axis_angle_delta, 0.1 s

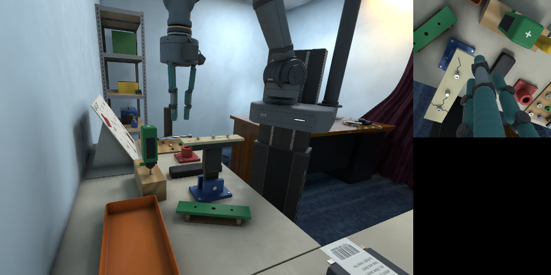R 492 -154 1065, 1 0 -100, 66 -75 0, 30. Base. Camera 908 242 1169, -78 -55 -28, -59 81 5

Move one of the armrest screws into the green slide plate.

position: -2.5 3.6 -1.5; rotation: 0.03 0.05 -1.00 8.0
base: 0.0 0.0 0.0
